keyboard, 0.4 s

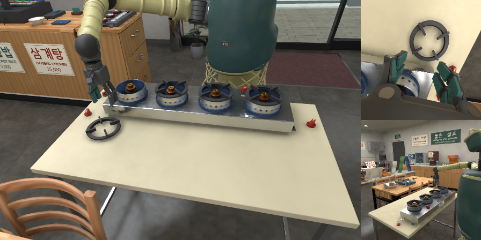R -353 523 826, 1 100 2, -95 0 32, 73. Base. Camera 665, -4 62 78, 100 6 0

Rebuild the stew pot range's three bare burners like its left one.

> a27 f48 s34 q2
